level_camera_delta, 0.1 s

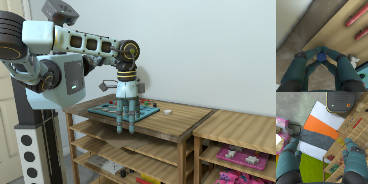R -38 240 644, 0 100 0, 13 0 99, 112, tips 19 -66 131, 19 66 131, -19 66 131, -19 -66 131. L -85 403 1711, 0 100 0, 13 0 -99, 0, tips 19 4 131, 19 -7 131, -19 -7 130, -19 5 131. Base. Camera 452, -1 22 98, 100 4 0

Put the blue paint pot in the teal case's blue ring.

R500500500500500500500i500500500m500500500r500500500 L496470479500500500500t500491496i500513494m500512495r500489495 B500500500
